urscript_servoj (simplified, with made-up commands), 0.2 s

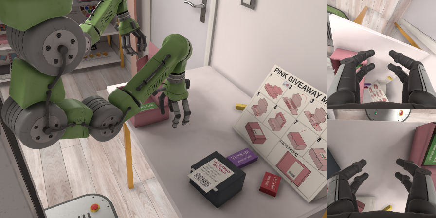R joints -18 -22 72 67 110 161 37, 439 -75 845, 0 1 -100, -2 100 1, 67, tips 19 -42 146, 18 42 146, -18 42 146, -18 -41 146. L joints 37 -3 67 53 87 -151 -123, 499 394 890, 24 -29 -92, 92 37 12, 31, tips 18 24 146, 18 -23 147, -18 -24 146, -18 24 146. Torso joints 638. Base. Camera 47 -761 1434, 37 73 -58, 89 -45 2
right: servoj([-0.3204, -0.3826, 1.2640, 1.1659, 1.9121, 2.8024, 0.6374])
right: rq_move(119)
right: set_thumb([0.019, -0.042, 0.146])
right: set_index([0.018, 0.042, 0.146])
right: set_middle([-0.018, 0.042, 0.146])
right: set_ring([-0.018, -0.041, 0.146])
left: servoj([0.6466, -0.0541, 1.1772, 0.9252, 1.5246, -2.6376, -2.1421])
left: rq_move(192)
left: set_thumb([0.018, 0.024, 0.146])
left: set_index([0.018, -0.023, 0.147])
left: set_middle([-0.018, -0.024, 0.146])
left: set_ring([-0.018, 0.024, 0.146])
set_torso([0.638])
set_base([0.000, 0.000, 0.0000])

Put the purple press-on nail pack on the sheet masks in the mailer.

right: servoj([-0.1944, -0.3102, 1.2325, 1.1112, 1.9489, 2.7516, 0.5446])
right: set_thumb([0.019, -0.041, 0.146])
left: set_thumb([0.018, 0.023, 0.147])
left: set_index([0.018, -0.024, 0.147])
left: set_middle([-0.018, -0.025, 0.146])
set_base([0.000, 0.000, -0.0002])
